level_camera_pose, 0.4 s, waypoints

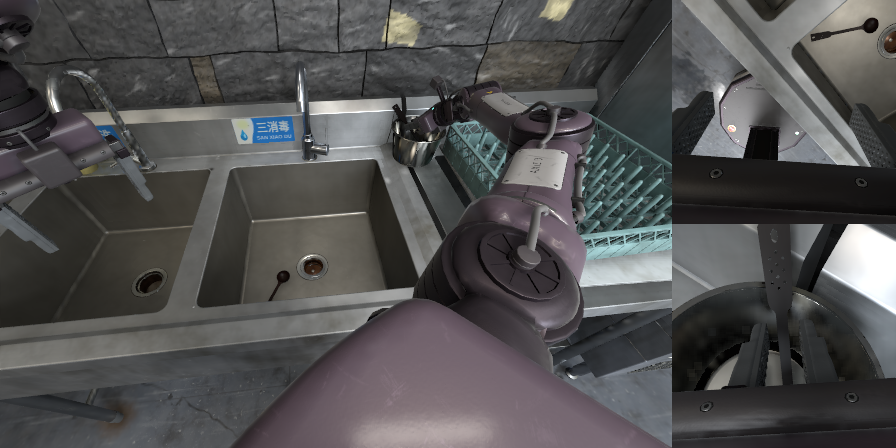R 248 438 830, -43 59 68, 74 -20 65, 24. L -319 261 250, 0 100 0, 63 0 78, 110. Camera 812, 0 75 67, 100 0 0
R562609457457559568574480565024 L420565313500600500563500578110

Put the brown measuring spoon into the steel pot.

R561599456458562566570476567030
